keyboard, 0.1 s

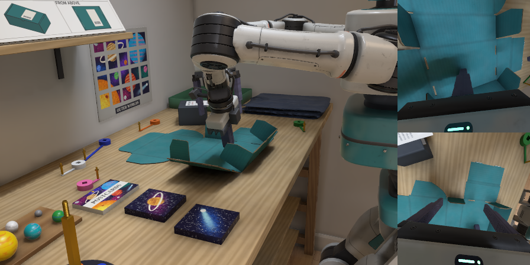R 59 316 1210, 10 99 -5, 88 -11 -46, 128. L 79 401 1037, 16 93 32, 42 -36 83, 0. Base. Camera 1216, -1 31 95, 100 4 0

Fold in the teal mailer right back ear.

R> f12
